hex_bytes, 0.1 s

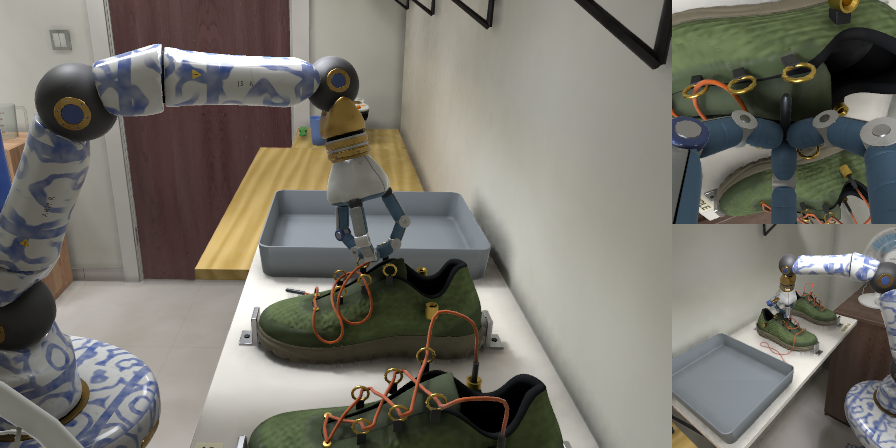R 61 350 743, 26 94 -21, 70 -34 -63, 4, tips 0 -10 133, 9 6 133, -8 5 133. Base. Camera 1567, 0 37 93, 100 -1 0

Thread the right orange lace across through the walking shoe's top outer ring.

80B80680C800800800FD5800800800800800800800800800800800800
